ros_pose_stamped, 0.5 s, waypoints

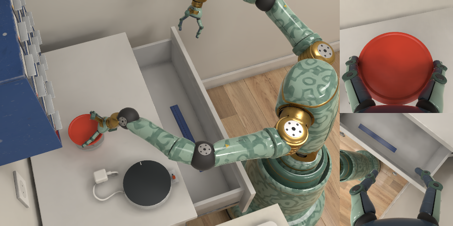R 528 -83 328, 4 46 -89, 100 -9 0, 58, tips 0 -35 97, 0 34 97. L 679 384 253, 79 29 -54, 34 -94 0, 83, tips 0 61 89, 0 -61 90. Camera 168 822 1357, 23 -47 -85, -90 -43 0
right_pose: {position: {x: 0.5275, y: -0.0829, z: 0.3277}, orientation: {x: -0.716, y: -0.656, z: -0.176, w: 0.160}}
right_gripper: {position: 0.0579}
right_thumb: {thumb_x: 0.0000, thumb_y: -0.0347, thumb_z: 0.0966}
right_index: {index_x: 0.0000, index_y: 0.0341, index_z: 0.0968}
left_pose: {position: {x: 0.6789, y: 0.3841, z: 0.2531}, orientation: {x: -0.863, y: -0.151, z: -0.475, w: 0.083}}
left_gripper: {position: 0.0832}
left_thumb: {thumb_x: 0.0000, thumb_y: 0.0615, thumb_z: 0.0889}
left_index: {index_x: 0.0000, index_y: -0.0610, index_z: 0.0898}

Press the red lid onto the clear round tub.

right_pose: {position: {x: 0.5276, y: -0.0828, z: 0.3277}, orientation: {x: -0.713, y: -0.659, z: -0.175, w: 0.161}}
right_gripper: {position: 0.0580}
right_thumb: {thumb_x: 0.0000, thumb_y: -0.0349, thumb_z: 0.0966}
right_index: {index_x: 0.0000, index_y: 0.0343, index_z: 0.0964}
left_pose: {position: {x: 0.6810, y: 0.3851, z: 0.2487}, orientation: {x: -0.883, y: -0.155, z: -0.435, w: 0.079}}
left_thumb: {thumb_x: 0.0000, thumb_y: 0.0575, thumb_z: 0.0912}
left_index: {index_x: 0.0000, index_y: -0.0534, index_z: 0.0942}
